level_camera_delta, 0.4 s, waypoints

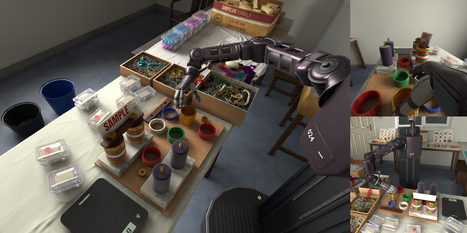R 105 574 611, 29 76 -58, -84 -8 -53, 81, tips 13 -10 103, 18 89 104, 3 90 105, -11 90 102, -24 88 86. Base. Camera 693, 6 73 68, 100 -8 0

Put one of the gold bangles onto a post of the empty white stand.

R498534502500499500479t500515503i500491502m500493500r500495500l500497502 B500500500
